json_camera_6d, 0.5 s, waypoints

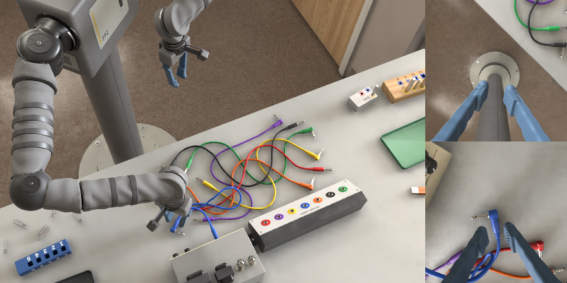R -112 235 1437, -1 49 87, -92 -35 19, 26. L -111 -200 1490, -1 49 87, -55 73 -41, 26. Camera 1411, 1 -49 -87
{"right": {"position": [-0.112, 0.235, 1.437], "rotation": [-0.398, 0.797, -0.454, -0.917, -0.351, 0.188], "gripper": 0.026}, "left": {"position": [-0.111, -0.200, 1.490], "rotation": [0.836, 0.481, -0.265, -0.549, 0.727, -0.413], "gripper": 0.026}}

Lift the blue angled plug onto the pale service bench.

{"right": {"position": [-0.111, 0.250, 1.462], "rotation": [-0.389, 0.804, -0.449, -0.921, -0.344, 0.183], "gripper": 0.026}, "left": {"position": [-0.111, -0.200, 1.490], "rotation": [0.836, 0.481, -0.265, -0.549, 0.727, -0.413], "gripper": 0.026}}
